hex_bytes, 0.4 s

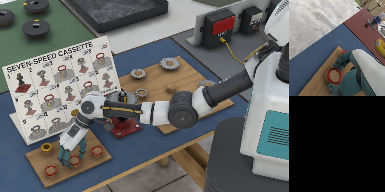R -205 1269 1138, -2 100 -1, -73 -2 -68, 40, tips 15 20 124, 24 75 125, 6 75 125, -10 40 65, -21 39 59. Base. Camera 1296, 2 65 76, 100 -3 0

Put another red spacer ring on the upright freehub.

8077FF76C800800800C1F8008008008008008008008008008078007DC8068037DD800800800
